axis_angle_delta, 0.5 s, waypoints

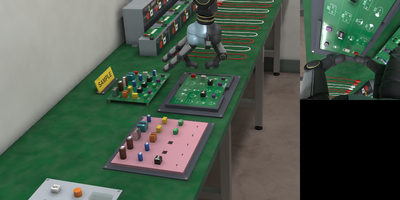R 623 -79 46, 16 -7 -98, 85 51 10, 21, tips 0 -24 158, 30 123 159, 0 21 160, -30 125 157. Camera -110 1329 736, 50 -74 -45, -85 -52 -9

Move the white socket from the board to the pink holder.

position: -0.5 0.1 -2.7; rotation: -0.13 -0.09 -0.99 11.4; thumb: 0.0 0.0 0.0; index: 0.0 0.3 -0.2; middle: 0.0 0.1 0.0; ring: 0.0 0.0 0.0
